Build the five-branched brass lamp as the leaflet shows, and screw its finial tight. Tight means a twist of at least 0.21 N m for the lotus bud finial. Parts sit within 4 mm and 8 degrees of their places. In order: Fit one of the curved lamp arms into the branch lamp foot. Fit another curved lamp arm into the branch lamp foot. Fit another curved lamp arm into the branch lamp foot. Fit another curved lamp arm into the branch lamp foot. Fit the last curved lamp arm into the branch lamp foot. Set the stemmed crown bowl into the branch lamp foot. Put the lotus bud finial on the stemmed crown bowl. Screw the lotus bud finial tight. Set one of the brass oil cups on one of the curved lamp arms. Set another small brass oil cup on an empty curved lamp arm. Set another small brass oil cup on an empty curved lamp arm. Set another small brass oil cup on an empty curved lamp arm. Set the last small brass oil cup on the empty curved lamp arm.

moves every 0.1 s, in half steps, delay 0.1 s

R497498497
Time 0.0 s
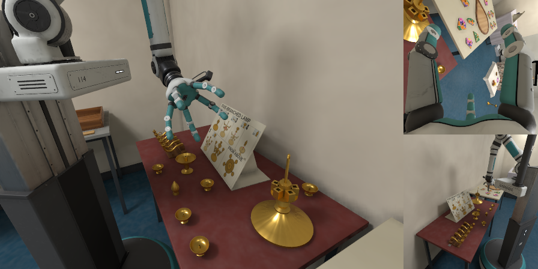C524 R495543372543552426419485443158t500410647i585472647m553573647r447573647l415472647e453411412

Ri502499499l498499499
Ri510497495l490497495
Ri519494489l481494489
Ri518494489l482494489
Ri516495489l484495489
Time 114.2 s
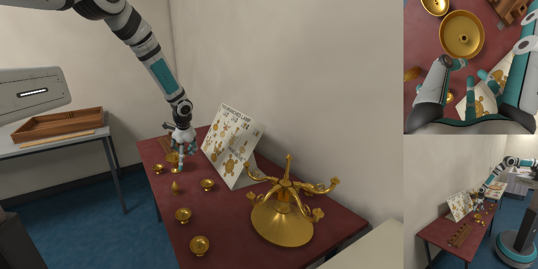C524 R474608448495595530599500517029t500478647i613464629m513518646r486518646l391465633e443468376

R466476498
R449482503
R440490508
R446502509
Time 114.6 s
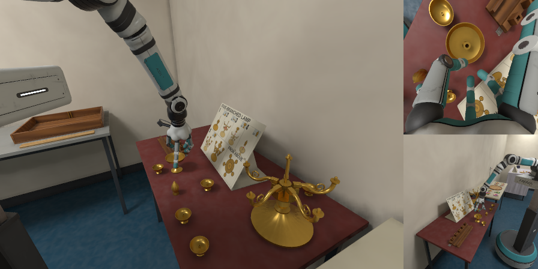C524 R467604449495595530599500517029t500478647i613464629m513518646r486518646l391465633e440462377

R464514508
R485522508
R497514506
R499506499
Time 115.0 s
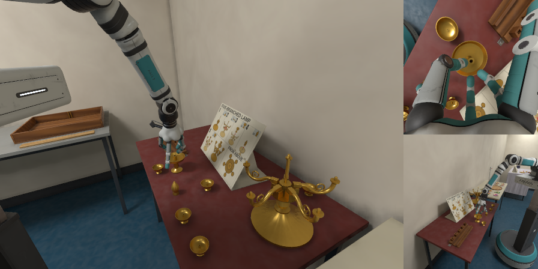C524 R460607451495595530599500517029t500478647i613464629m513518646r486518646l391465633e436463379

R499498499
hold
hold
hold
R499508501
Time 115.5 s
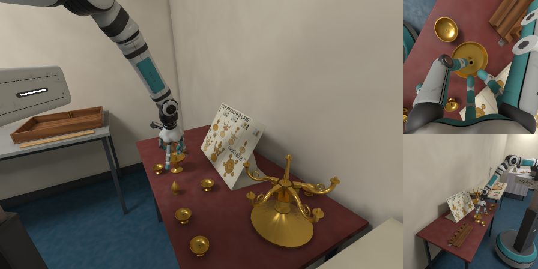C524 R460608452495595530599500517029t500478647i613464629m513518646r486518646l391465633e436464379

R498518504
R497528506
R497530508
R498528507
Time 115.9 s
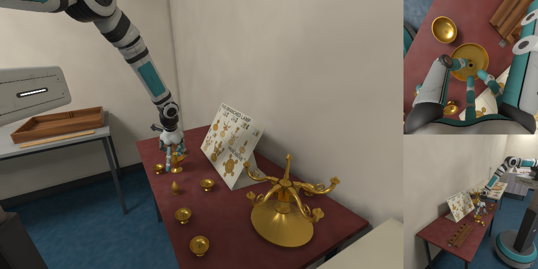C524 R459611453495595530599500517029t500478647i613464629m513518646r486518646l391465633e436469380

R498520504
R499510501
R497502500
hold
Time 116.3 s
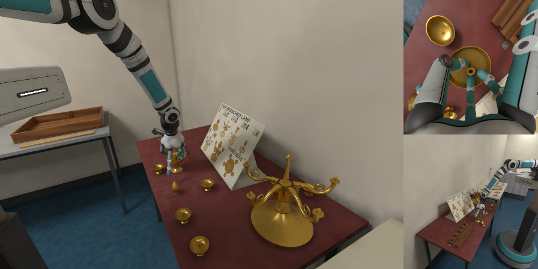C524 R459616454495595530599500517029t500478647i613464629m513518646r487518646l391465633e435474381

hold
hold
Rt500504500m498497500r502498501
Rt500505500m497496500r502497500
Rt500505500r503496500
